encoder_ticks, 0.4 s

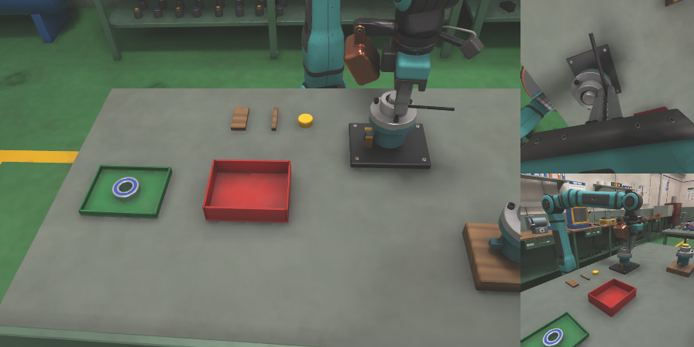R joints -19 -12 107 -1 85 110, 510 156 136, 0 -1 -100, 100 -2 0, 4. Camera 1178 55 662, -67 -16 -73, -16 98 -7
1827,1917,3269,2041,3010,3305,4

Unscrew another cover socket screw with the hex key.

1827,1910,3275,2038,3003,2636,0
